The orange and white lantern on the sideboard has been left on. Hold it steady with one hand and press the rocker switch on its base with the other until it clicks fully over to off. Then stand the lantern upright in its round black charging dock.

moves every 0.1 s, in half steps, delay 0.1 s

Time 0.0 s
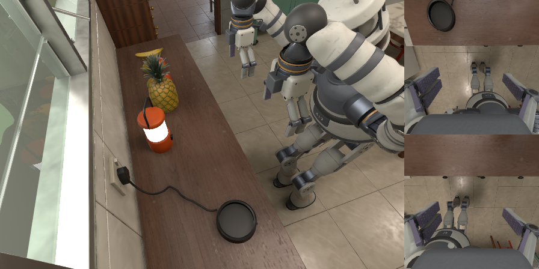C553 R522621419500600500468500595120e540592478 L541609349500600500468500595120e593583319

hold
R495506496499500504500 L489504502500502504500
R486518486497498509460 L472512507501506513500
R474530478493496514460 L451520512500512523500
R466540470490496520460 L435526514501516530500
R461544466489496524460 L425528519502518535500e486522480
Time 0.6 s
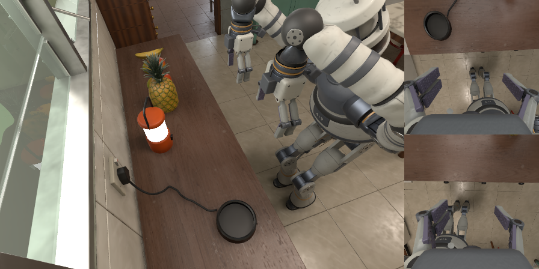C553 R519625416493600497466500594083e540593478 L534612350490599500473497596120e593583319

R462546464488496526460 L423530518503518537500e477536470
R460546464486494525460e481530506 L423530518502520539500e474546467
R460546464487494523460e475540504 L423530518502520539500e479542471
R460546464486494525460e476536502 L420530519502520539500e484536475
R462546464488496526460e482526502 L420530519502518539500e487532478
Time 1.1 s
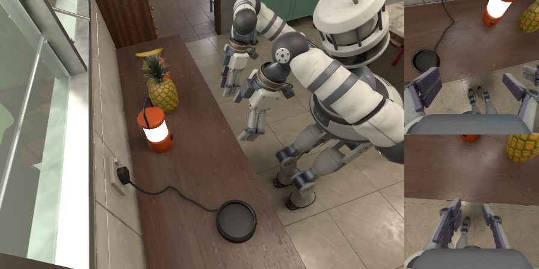C553 R508638407472595486462502592040e535600479 L513620355458591507493489599120e587593312

R463546463488494526460 L422530520502518539500
R461548462486494525500 L424530521503518537500
R460546464486494525500 L424528521503520537500
R461546466486494525500 L423528518502520539500
R462546464488494526500 L423530518504520540500
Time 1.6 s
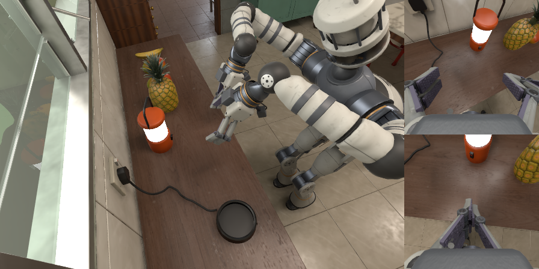C553 R499648399455586477458502591000e532605479 L496627360437576516511488599120e583599309

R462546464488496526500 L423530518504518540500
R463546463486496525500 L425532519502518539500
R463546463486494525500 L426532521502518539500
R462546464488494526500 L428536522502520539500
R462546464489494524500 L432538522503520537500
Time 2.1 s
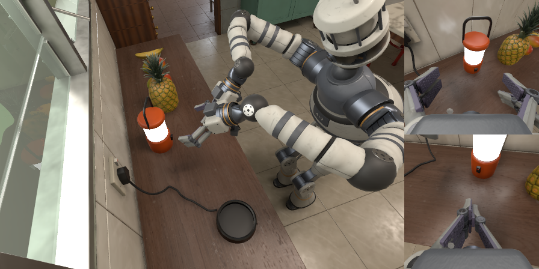C553 R489661389438571467454501589000e527612475 L476636366419550531532493595120e576612308

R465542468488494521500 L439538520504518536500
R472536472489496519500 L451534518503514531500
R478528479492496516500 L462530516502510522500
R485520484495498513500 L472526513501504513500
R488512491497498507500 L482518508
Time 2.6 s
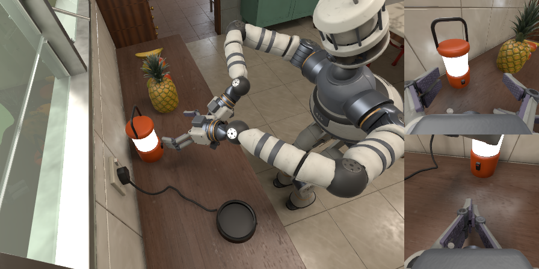C553 R483668383430560460451500587000e524619472 L465643370414533540542499591120e571622309

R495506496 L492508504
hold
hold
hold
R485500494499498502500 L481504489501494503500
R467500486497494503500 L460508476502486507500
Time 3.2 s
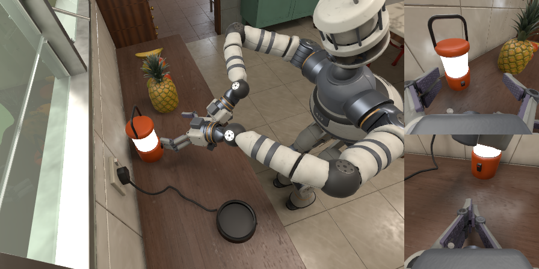C553 R482670382429558460450500587000e524620471 L463645370414531540542500591120e570625311

R449500477497490503500 L433514473503478510500
R441500474496488505500 L418516478504474512500
R437498474496488505500 L411520492503480510500
R437500474496488505500 L412524506502486505500
R448500480496490505500 L434518512
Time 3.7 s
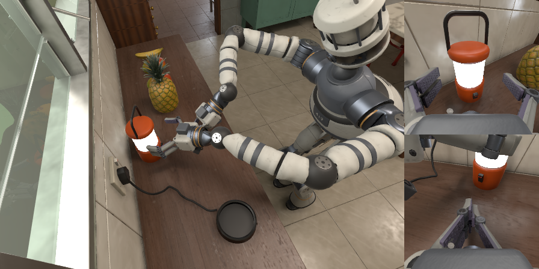C553 R470670377431555453444500583000e523622468 L447648366407524528528500596120e562633321

R464500489 L456510509e475504578
R473498492499494504500 L466502505499498502460e482510570
R474498495 L468496505499498504460e487520574
R475500497499496502500 L474500505499498502460e490526573
R485498499 L486504503e494520551
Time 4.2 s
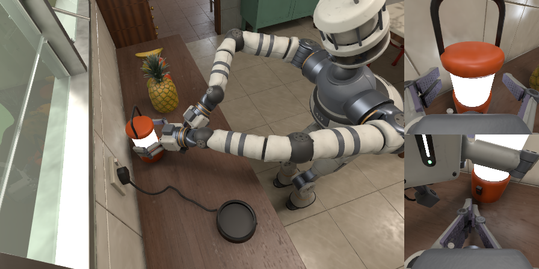C553 R460670374432552448439500579000e522624465 L436651368406523525526500597120e556635341

R494500500499498502500
L497502501500498500460
R500500500 L498500499500498500460
L500500500500500500460
L500500500500500500460
